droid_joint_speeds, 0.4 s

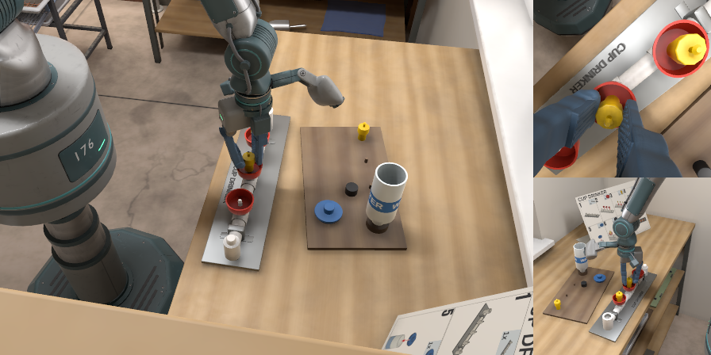R joints -8 39 115 0 26 55, 515 65 96, 0 0 -100, 74 68 0, 24. Torso joints 266. Base. Camera 763 -561 795, -22 62 -75, 94 33 0

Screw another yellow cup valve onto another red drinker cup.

[0.05, 0.00, -0.01, 0.00, 0.00, 2.03, 1.00, 0.000, 0.000, 0.000, 0.000]
